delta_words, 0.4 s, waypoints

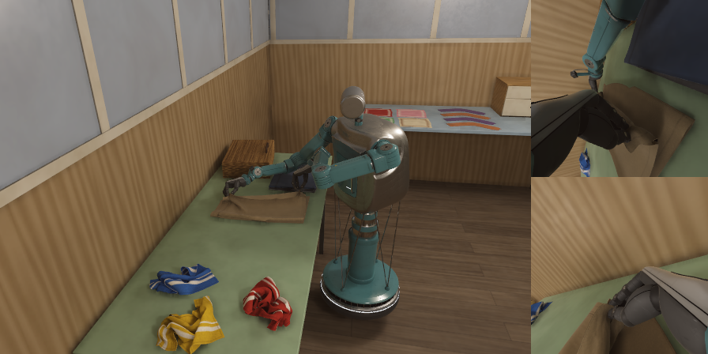R -228 977 1845, -20 34 -92, -98 0 21, 0, tips 15 36 125, 22 49 125, 5 49 124. L 148 963 1865, -15 86 -48, 96 0 -30, 0, tips 14 -36 125, 21 -49 125, 4 -51 126. Base. Camera 1040, -1 43 90, 100 3 0

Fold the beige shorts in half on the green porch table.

R right 4 down 14 away 14 tipaway 0t506539479i495474485m500490494 L right 6 down 24 away 22 tipaway 0t506459479i497525486m501514492 B500500500
